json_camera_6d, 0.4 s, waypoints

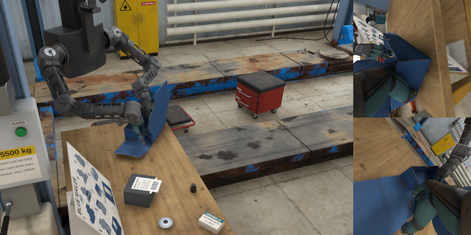R -180 113 1793, 33 88 35, -21 -30 93, 75, tips 15 2 124, 21 92 125, 4 92 125, -13 92 122. L -116 7 2030, 72 62 31, 27 -66 70, 4, tips 17 -41 123, 21 -61 125, 4 -59 123, -12 -56 121. Base. Camera 1879, 1 -86 -51
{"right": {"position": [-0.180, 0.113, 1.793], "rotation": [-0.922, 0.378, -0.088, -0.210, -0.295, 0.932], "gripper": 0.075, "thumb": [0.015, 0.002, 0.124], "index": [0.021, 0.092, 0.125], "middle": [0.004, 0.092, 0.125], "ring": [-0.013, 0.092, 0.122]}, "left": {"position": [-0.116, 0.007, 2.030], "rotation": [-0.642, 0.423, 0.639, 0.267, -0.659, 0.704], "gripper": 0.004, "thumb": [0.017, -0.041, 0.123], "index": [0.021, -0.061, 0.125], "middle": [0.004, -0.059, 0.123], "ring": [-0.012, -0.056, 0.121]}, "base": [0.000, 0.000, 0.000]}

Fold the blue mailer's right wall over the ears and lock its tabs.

{"right": {"position": [-0.178, 0.105, 1.803], "rotation": [-0.932, 0.359, -0.051, -0.158, -0.275, 0.948], "gripper": 0.075, "thumb": [0.015, 0.002, 0.124], "index": [0.021, 0.092, 0.125], "middle": [0.004, 0.092, 0.125], "ring": [-0.012, 0.092, 0.122]}, "left": {"position": [-0.116, 0.009, 2.034], "rotation": [-0.632, 0.429, 0.646, 0.267, -0.662, 0.701], "gripper": 0.000, "thumb": [0.017, -0.064, 0.111], "index": [0.020, -0.044, 0.119], "middle": [0.004, -0.055, 0.121], "ring": [-0.012, -0.054, 0.120]}, "base": [0.000, 0.000, 0.000]}
